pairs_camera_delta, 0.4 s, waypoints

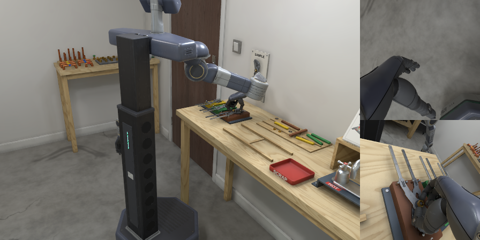R 317 -49 1858, -4 91 42, -95 -16 26, 8, tips 17 30 106, 18 63 108, 7 43 74, -10 40 66, -21 39 59. L -378 227 2213, 26 97 -1, 49 -14 -86, 96, tips 15 12 123, 21 -106 124, 4 -106 125, -13 -107 122, -28 -104 102. Base. Camera 1612, 0 -91 -41

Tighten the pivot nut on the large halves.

R: position x=-2 y=-1 z=-1 rotation rx=+0.1 ry=-22.7 rz=-10.1 grip=-7 thumb thumb_x=+0 thumb_y=+3 thumb_z=-1 index index_x=+1 index_y=-6 index_z=-1 middle middle_x=+0 middle_y=+0 middle_z=-1 ring ring_x=+0 ring_y=+0 ring_z=+0 little little_x=+0 little_y=+0 little_z=+0 | L: position x=+0 y=+0 z=+0 | base forward=+0 left=+0 turn_left=+0.0
